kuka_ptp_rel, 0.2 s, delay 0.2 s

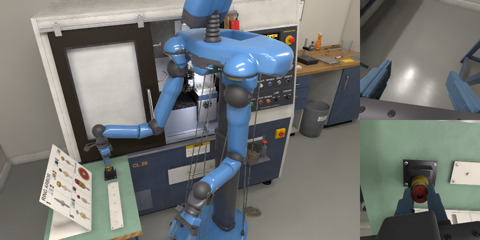R joints 18 18 87 0 -106 168, 522 -357 100, 0 0 -100, 9 100 0, 26. L joints 16 -12 117 3 -60 158, 495 325 126, 68 15 -72, -1 -98 -21, 94. Torso joints 802. Base. Camera 821 856 1068, -49 -70 -52, -81 59 -5

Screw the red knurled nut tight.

R: PTP_REL {A1 -0.06, A2 0.03, A3 0.02, A4 -0.03, A5 -0.07, A6 -3.19}
R: GRIP(40.7)
L: PTP_REL {A1 0.08, A2 0.00, A3 -0.02, A4 0.08, A5 0.02, A6 -0.09}
